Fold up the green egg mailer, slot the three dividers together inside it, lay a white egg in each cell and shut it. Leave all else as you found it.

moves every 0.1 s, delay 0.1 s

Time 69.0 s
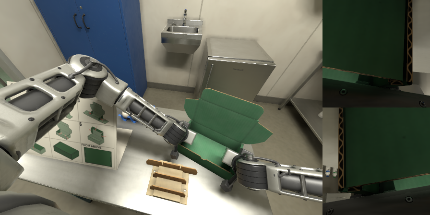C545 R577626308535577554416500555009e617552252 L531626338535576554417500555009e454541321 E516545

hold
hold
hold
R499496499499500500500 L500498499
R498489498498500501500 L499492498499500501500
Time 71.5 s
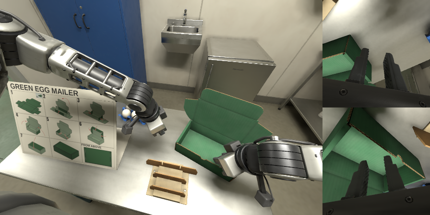C545 R551608299490591540410509458026e621534253 L499604326524595520462491592026e424517317 E516545

R486501496496482499500 L481497494498511505500e483502493
R486500497497483499500 L480496494497511506500e484502493
R485501496497483499500 L480497493497511506500
R485501496496482499500 L480497493498512506500
R485501496496482499500 L480497493498512506500
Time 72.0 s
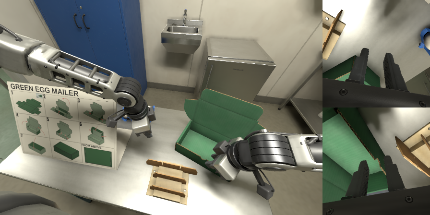C545 R543609296480594529429507429026e617530259 L489603322517598510484492598026e415518313 E516545

R485501496497482499500 L480497494498511506500e487503493
R486501496497482499500 L480497494498511506500e485506492
R486502496497483498500 L480497493497511506500
R485501496497483498500 L481497494497511506500
R485501496497482499500 L480497494498511506500
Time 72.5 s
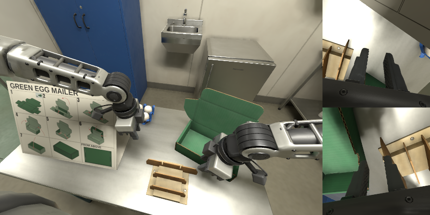C545 R535609294476596515457503410026e612527266 L477600318508600503506496600026e408518309 E516545

R487501497497484499500 L482497494498510505500
R490501497497488499500 L487498495498508504500
R494500498498493500500 L492499498499505503500
R498500500500497500500 L497500499500502501500
hold
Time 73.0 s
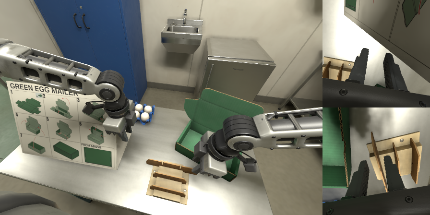C545 R529609293475597505479500402026e606526272 L470599316501600500521500598026e404517306 E516545

R500500500500500500500 L500500500
hold
hold
R500505500e498499502
R500511500 Le499503500
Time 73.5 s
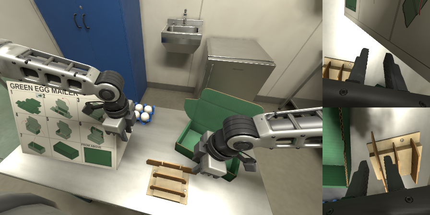C545 R529610293474597505479500402026e606526272 L470599316501600500521500598026e404517306 E516545

R501516501
R501520501
R501520500
R501518500
R500512500
